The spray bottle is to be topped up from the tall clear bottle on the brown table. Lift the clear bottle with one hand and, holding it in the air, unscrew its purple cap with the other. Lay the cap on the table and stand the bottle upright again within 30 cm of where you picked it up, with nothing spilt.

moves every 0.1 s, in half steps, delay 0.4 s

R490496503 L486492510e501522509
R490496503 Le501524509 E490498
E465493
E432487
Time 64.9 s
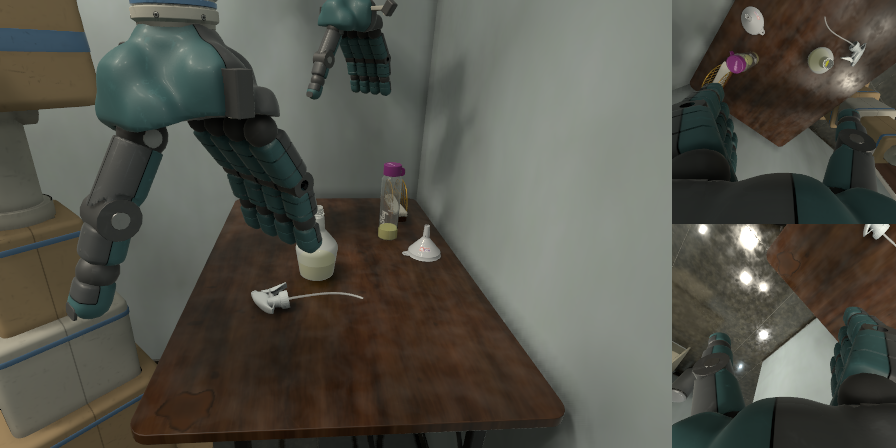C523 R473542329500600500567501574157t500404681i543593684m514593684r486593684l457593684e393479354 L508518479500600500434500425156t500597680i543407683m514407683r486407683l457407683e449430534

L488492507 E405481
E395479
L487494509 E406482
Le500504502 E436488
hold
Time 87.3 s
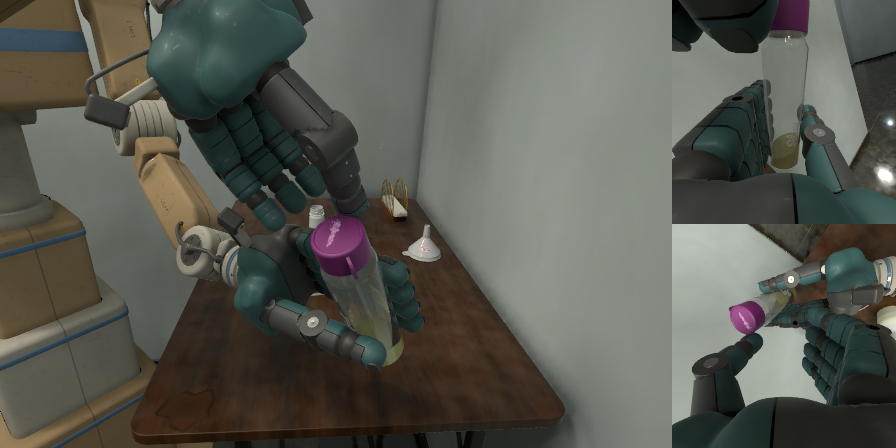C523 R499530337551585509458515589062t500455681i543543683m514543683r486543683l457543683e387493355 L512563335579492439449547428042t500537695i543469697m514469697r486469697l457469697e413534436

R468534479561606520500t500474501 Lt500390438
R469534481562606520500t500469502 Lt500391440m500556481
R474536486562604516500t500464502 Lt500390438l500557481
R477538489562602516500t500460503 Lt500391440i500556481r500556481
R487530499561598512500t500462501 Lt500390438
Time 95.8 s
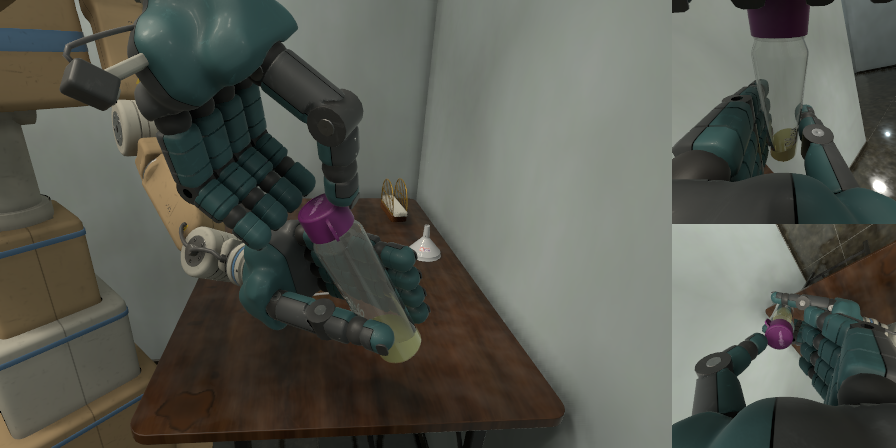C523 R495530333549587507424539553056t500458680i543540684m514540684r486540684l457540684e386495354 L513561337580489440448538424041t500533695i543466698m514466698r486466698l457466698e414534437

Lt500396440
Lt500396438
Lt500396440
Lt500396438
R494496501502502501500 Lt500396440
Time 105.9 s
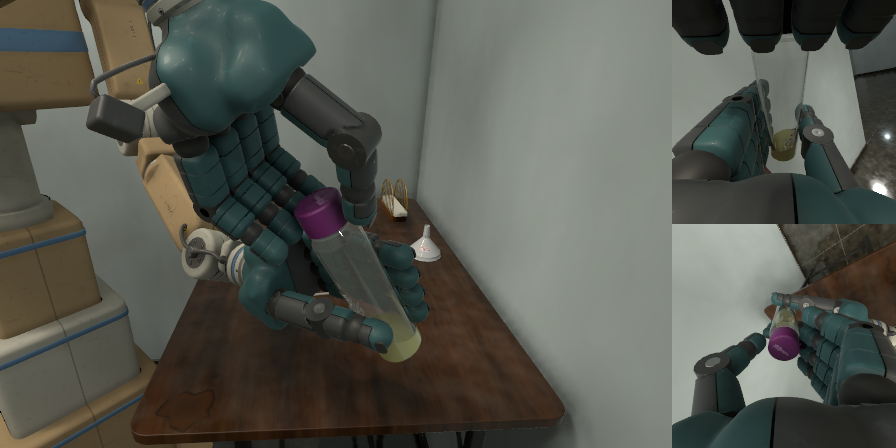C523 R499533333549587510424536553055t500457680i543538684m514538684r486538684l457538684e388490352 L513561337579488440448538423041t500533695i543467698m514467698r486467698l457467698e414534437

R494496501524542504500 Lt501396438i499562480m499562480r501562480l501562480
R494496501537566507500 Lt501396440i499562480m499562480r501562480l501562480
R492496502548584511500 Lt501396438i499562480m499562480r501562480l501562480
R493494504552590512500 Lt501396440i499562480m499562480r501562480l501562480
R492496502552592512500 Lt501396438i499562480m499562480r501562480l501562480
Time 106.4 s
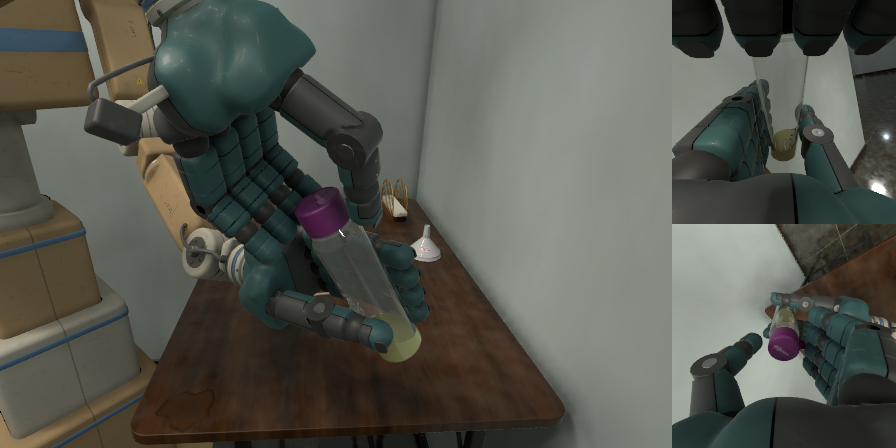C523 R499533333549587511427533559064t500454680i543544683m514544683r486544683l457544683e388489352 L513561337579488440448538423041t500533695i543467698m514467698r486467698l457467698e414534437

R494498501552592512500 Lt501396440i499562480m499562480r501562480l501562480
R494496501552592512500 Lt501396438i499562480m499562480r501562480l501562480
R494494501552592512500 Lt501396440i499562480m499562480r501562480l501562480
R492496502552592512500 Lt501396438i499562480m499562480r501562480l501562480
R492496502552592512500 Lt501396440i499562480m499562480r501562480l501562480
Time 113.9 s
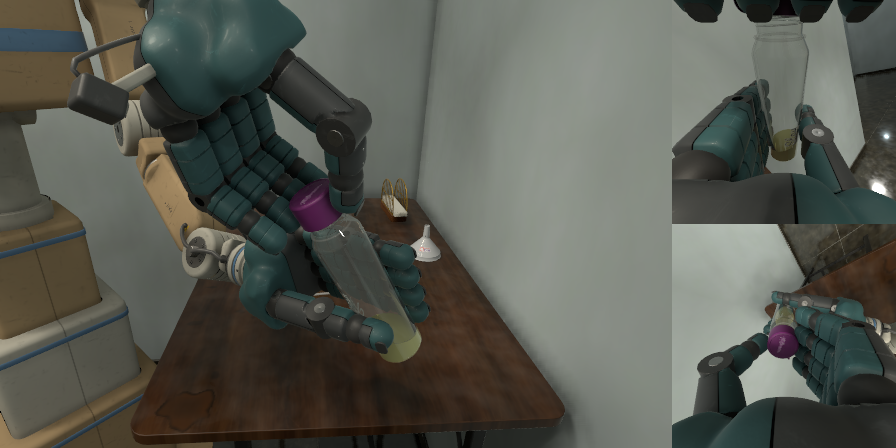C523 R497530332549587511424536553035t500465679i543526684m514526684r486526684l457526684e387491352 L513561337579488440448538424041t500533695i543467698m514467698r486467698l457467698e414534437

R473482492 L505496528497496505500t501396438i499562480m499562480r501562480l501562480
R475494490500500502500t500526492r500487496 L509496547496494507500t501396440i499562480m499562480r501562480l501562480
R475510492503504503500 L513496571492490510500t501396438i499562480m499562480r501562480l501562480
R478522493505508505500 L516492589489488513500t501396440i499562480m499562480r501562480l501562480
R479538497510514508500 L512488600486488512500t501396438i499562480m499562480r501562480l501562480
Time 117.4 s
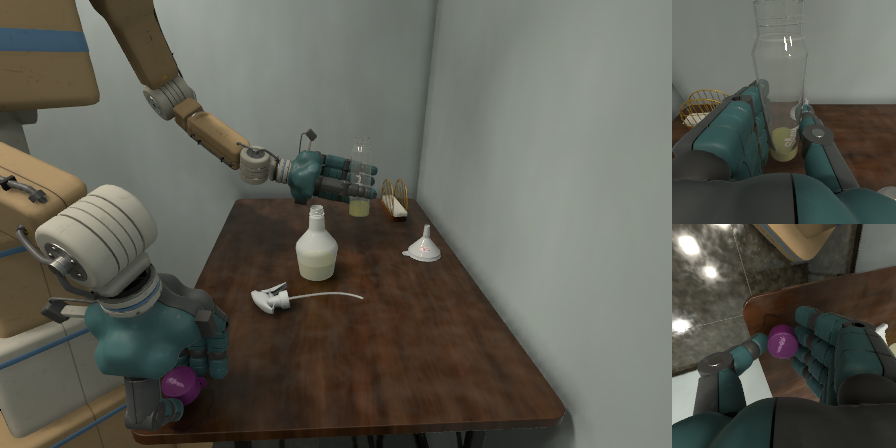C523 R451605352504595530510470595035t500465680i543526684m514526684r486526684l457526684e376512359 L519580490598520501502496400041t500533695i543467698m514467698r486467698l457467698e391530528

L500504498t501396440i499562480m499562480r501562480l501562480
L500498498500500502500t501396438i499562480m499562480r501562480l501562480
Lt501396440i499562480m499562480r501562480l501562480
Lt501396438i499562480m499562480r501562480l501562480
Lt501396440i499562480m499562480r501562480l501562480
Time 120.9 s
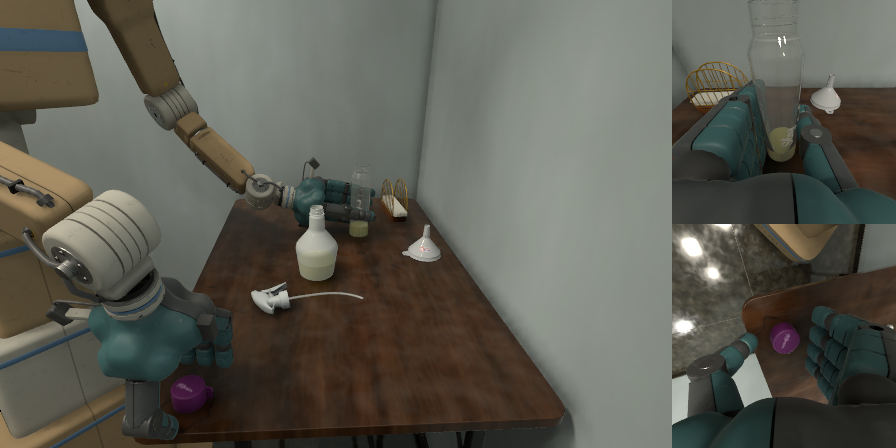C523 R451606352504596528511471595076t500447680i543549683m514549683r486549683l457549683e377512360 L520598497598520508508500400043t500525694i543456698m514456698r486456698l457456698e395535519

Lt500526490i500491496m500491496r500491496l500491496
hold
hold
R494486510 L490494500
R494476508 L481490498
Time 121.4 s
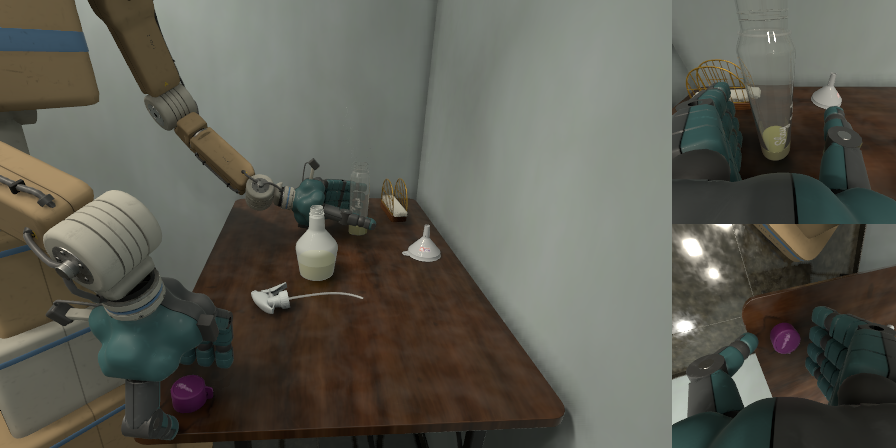C523 R451606352503596528511472595076t500447680i543549683m514549683r486549683l457549683e376512360 L520598497598521508508500400144t500583686i543413686m514413686r486413686l457413686e395535519

R494460501 L467482498
R494446491t500502500 L456474496
R494434483t500497500 L445468495
R493426479t500495500 L438464492
R492424477 L437466495
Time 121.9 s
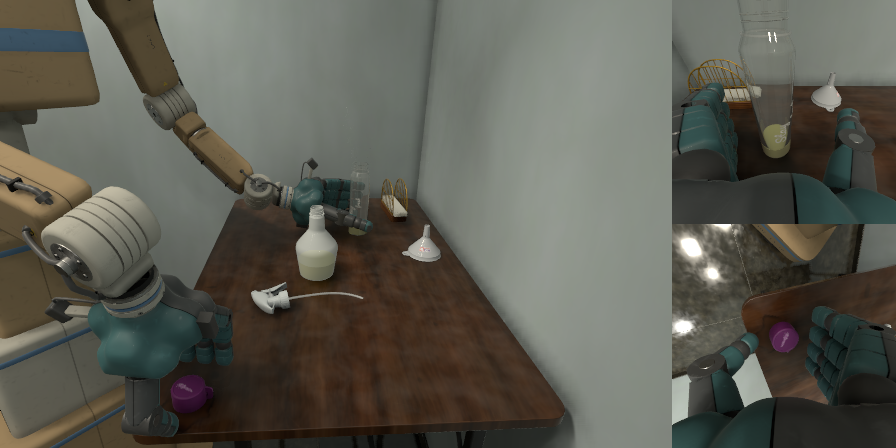C523 R451604352503596529511470595073t500450680i543549683m514549683r486549683l457549683e375513361 L518598497597521508508500400156t500596681i543407684m514407684r486407684l457407684e393535520

R493426479 L439466496
R494434483 L448470496
R495446487 L458474496
R496468493 L477484497
R497488497 L492492500
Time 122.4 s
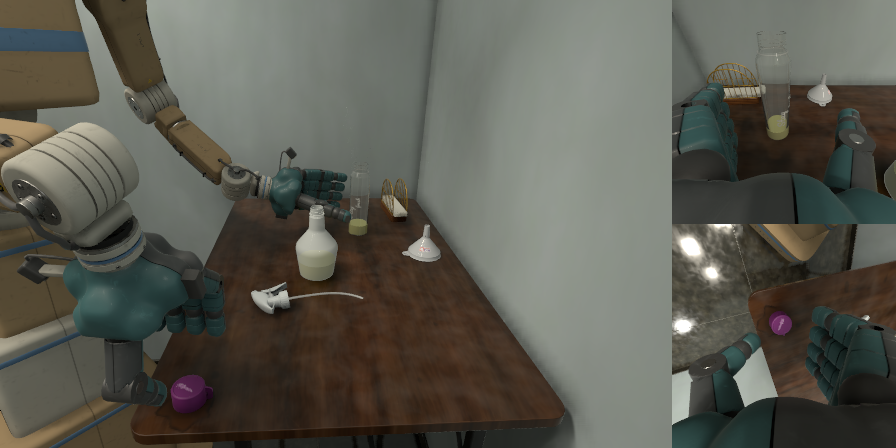C523 R450588348504595530511470595073t500450680i543549683m514549683r486549683l457549683e372517361 L504591496597521508508500400156t500596680i543407684m514407684r486407684l457407684e379532525

hold
hold
hold
hold
R496498499
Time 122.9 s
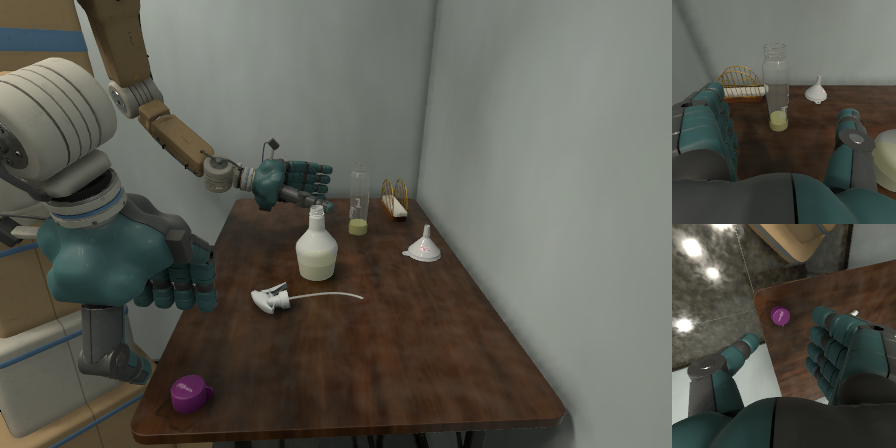C523 R450577345504595530511470595074t500449680i543549683m514549683r486549683l457549683e372516359 L495586495597521508508500400156t500596680i543407684m514407684r486407684l457407684e370529526

R497500497
hold
hold
hold
hold
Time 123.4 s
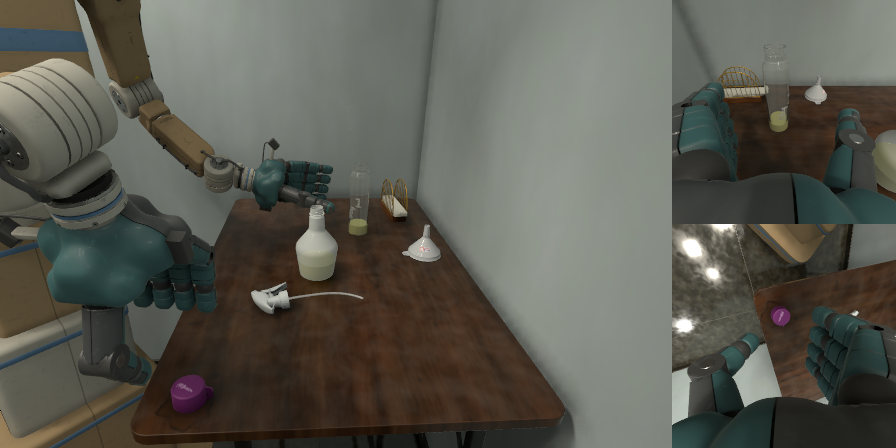C523 R450577345503595530511470595074t500449680i543549683m514549683r486549683l457549683e372516358 L496586496598521508508500400156t500596680i543407684m514407684r486407684l457407684e370529526

hold
hold
hold
hold
hold
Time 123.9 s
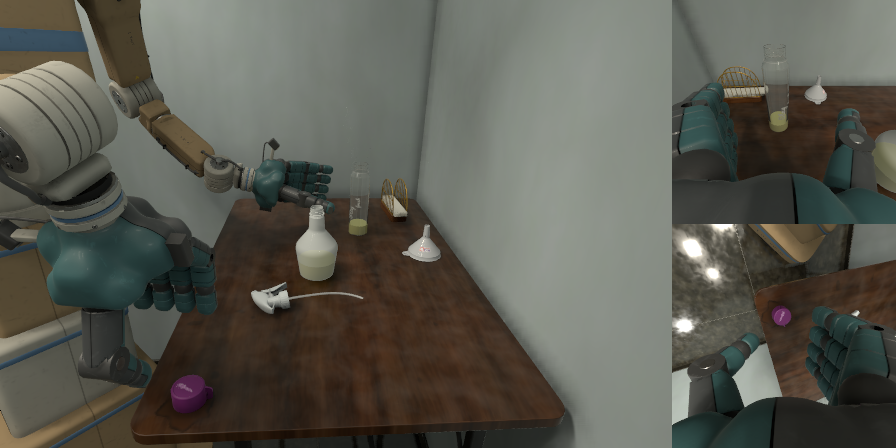C523 R450578345503595530511470595074t500449680i543549683m514549683r486549683l457549683e372516358 L496586496598521508508500400156t500596680i543407684m514407684r486407684l457407684e370529526

hold
hold
hold
hold
hold
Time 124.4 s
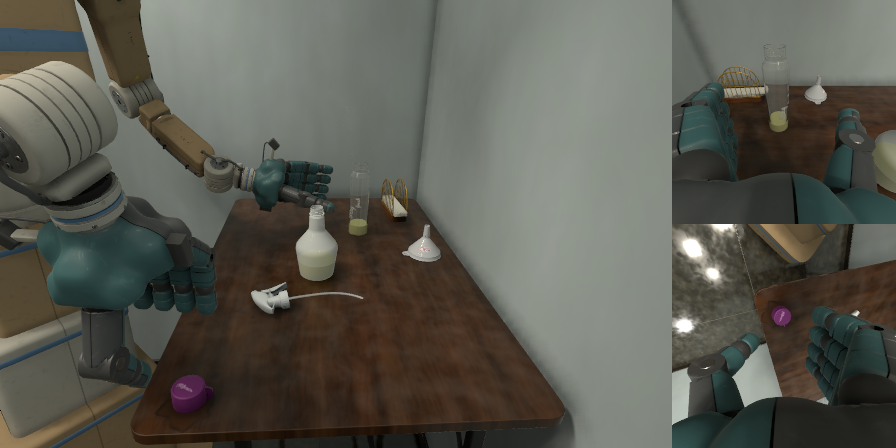C523 R450578345503595530511470595074t500449680i543549683m514549683r486549683l457549683e372516358 L496586496598521508508500400156t500596680i543407684m514407684r486407684l457407684e370529526

hold
hold
hold
hold
hold
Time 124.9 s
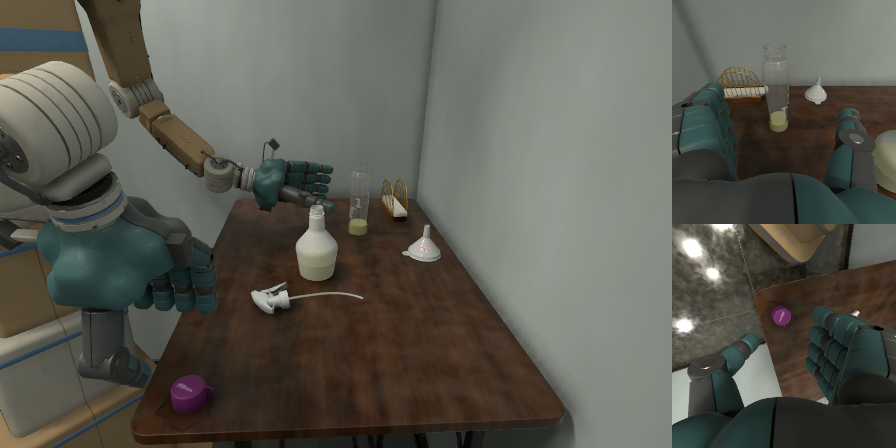C523 R450578345503595530511470595074t500449680i543549683m514549683r486549683l457549683e372516358 L496586496598521508508500400156t500596680i543407684m514407684r486407684l457407684e370529526

done
